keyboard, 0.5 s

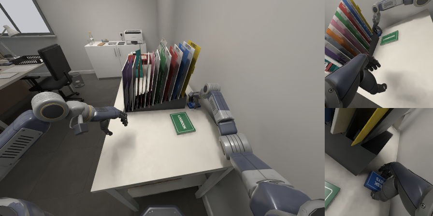R 230 513 624, 1 100 4, -21 -4 98, 62, tips 15 13 124, 21 99 125, 4 82 126, -13 82 122, -28 80 110. L -200 388 305, 7 100 6, -71 9 -70, 56, tips 15 -12 124, 21 -82 126, 4 -82 125, -12 -83 122, -27 -84 109. Base. Head 0 41. Camera 1329, 0 66 75, 100 0 0

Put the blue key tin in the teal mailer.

R> a3 f1 s20 k2 e1 x26 thumb -1 23 -4 index 0 -16 0 middle 0 -12 -3 ring 0 -2 0 little 0 1 0
